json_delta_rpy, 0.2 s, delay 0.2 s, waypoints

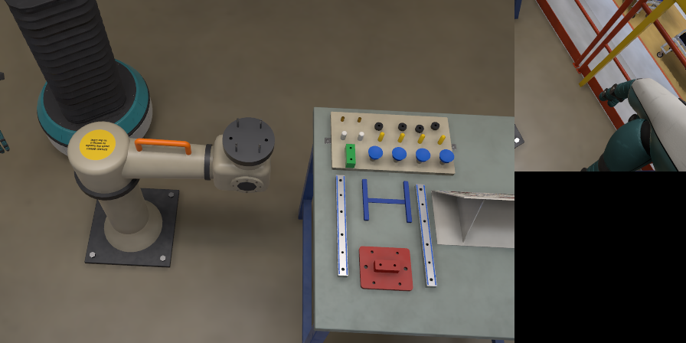R 587 -341 935, 1 0 -100, 100 0 1, 96, tips 15 -12 123, 24 105 124, 6 106 125, -10 40 66, -21 39 60. Base. Camera 1830 -54 2524, -41 23 -88, 45 89 2

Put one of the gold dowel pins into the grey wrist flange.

{"arm": {"position": {"x": -0.2, "y": 0.4, "z": 40.2}, "rotation": {"roll": 0.1, "pitch": 0.4, "yaw": 0.0}, "thumb": {"thumb_x": -0.1, "thumb_y": 0.3, "thumb_z": 0.1}, "index": {"index_x": 0.1, "index_y": 0.1, "index_z": 0.0}, "middle": {"middle_x": -0.6, "middle_y": 0.0, "middle_z": 0.0}, "ring": {"ring_x": 0.0, "ring_y": 0.3, "ring_z": -0.1}, "little": {"little_x": -0.4, "little_y": 0.2, "little_z": 0.2}}}
